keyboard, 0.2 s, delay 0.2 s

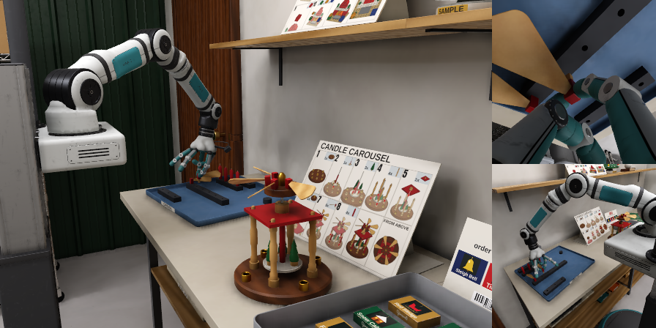R -197 423 1738, -22 97 -14, -90 -25 -36, 158, tips 0 27 96, 12 -3 146, 69 94 130, -69 95 129, -12 -3 146. Base. Camera 506, -1 22 98, 100 2 0

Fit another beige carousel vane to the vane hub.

> d20 r5 s26 k3 e15 l3
